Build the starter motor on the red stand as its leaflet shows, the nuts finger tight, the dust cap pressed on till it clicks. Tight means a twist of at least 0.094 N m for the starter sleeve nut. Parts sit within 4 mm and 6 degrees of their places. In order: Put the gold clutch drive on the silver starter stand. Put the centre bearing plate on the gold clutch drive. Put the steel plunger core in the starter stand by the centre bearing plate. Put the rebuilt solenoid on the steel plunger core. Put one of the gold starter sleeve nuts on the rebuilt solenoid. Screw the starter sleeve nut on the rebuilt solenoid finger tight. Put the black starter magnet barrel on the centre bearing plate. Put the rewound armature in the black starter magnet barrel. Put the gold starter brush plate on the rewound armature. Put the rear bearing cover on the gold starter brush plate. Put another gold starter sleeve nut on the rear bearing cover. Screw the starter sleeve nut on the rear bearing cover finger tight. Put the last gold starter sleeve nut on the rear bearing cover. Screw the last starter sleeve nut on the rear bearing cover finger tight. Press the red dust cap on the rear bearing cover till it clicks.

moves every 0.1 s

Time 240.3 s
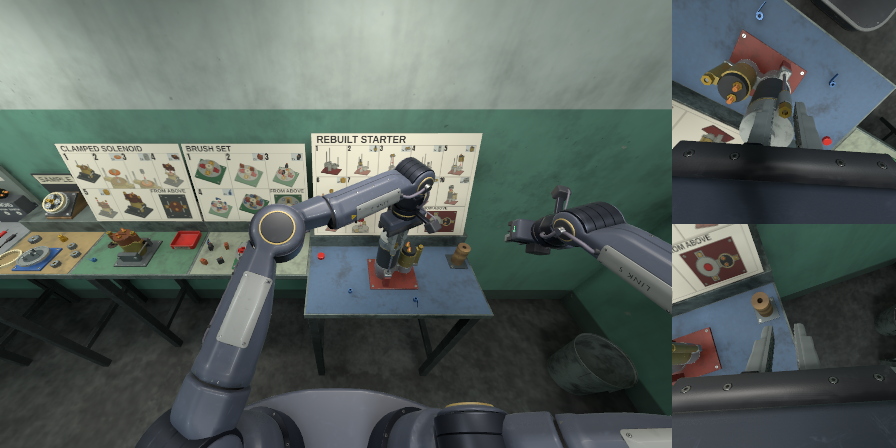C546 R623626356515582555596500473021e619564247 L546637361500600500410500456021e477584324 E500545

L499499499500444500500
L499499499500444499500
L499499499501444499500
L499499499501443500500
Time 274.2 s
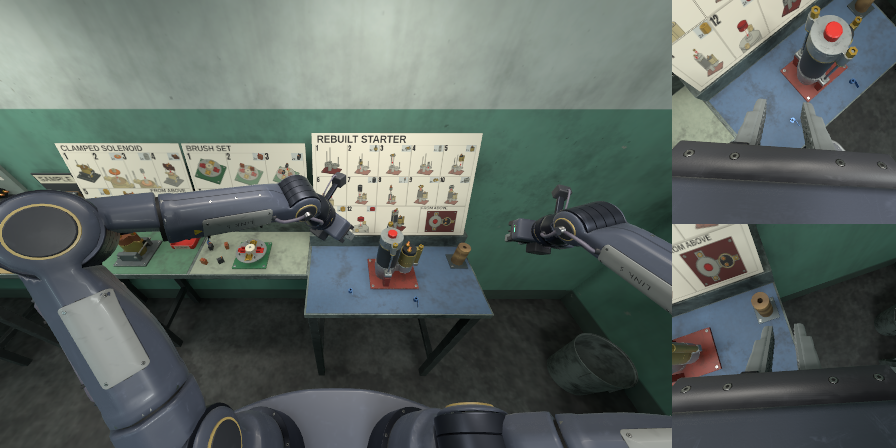C546 R623626357515582555596500473021e619564247 L510622361541582540569500428038e421555299 E500545

hold
hold
hold
hold
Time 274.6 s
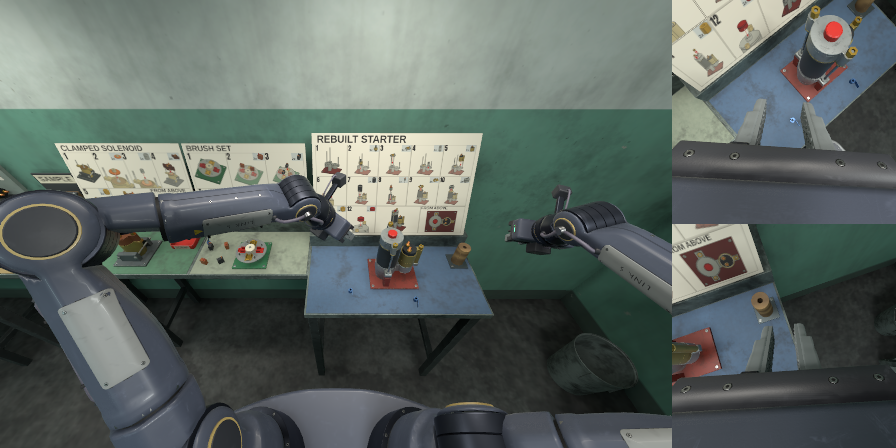C546 R623626357515582555596500473021e619564247 L510622361541582540569500428038e421555299 E500545

done
